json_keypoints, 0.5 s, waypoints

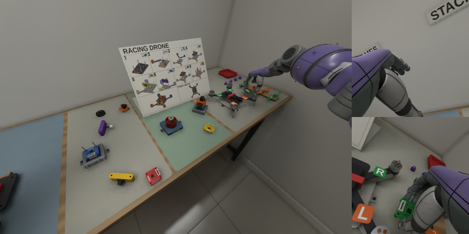R 614 -585 53, 2 0 -100, 100 1 2, 36, tips 15 17 125, 24 68 125, 7 68 125, -10 41 59. L 538 321 371, 46 13 -88, -74 -49 -47, 96, tips 15 12 123, 21 -106 124, 4 -106 125, -13 -107 122. Base. Head -18 43. Camera 194 -26 381, 70 -23 -68, -31 -95 0
{"right": {"points": [611.1, -585.5, 172.9, 585.4, -585.7, 52.4, 641.8, -585.3, 53.5], "thumb": [15.2, 16.7, 124.7], "index": [24.1, 67.8, 125.3], "middle": [6.7, 68.5, 125.3], "ring": [-10.1, 41.4, 58.9]}, "left": {"points": [482.0, 305.3, 476.4, 494.9, 292.9, 344.4, 580.6, 349.4, 398.4], "thumb": [15.0, 12.0, 123.1], "index": [21.1, -105.7, 124.2], "middle": [4.0, -106.2, 125.3], "ring": [-12.6, -106.9, 121.5]}, "base": [0.0, 0.0, 0.000], "head": [-0.314, 0.751]}

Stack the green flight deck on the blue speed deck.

{"right": {"points": [592.0, -501.9, 235.0, 605.3, -525.9, 116.3, 644.8, -517.9, 126.4], "thumb": [15.9, 24.3, 123.9], "index": [23.7, 64.4, 124.5], "middle": [5.7, 65.5, 124.3], "ring": [-10.1, 41.4, 58.8]}, "left": {"points": [482.2, 305.4, 476.3, 495.1, 293.0, 344.2, 580.8, 349.5, 398.1]}, "head": [-0.312, 0.750]}
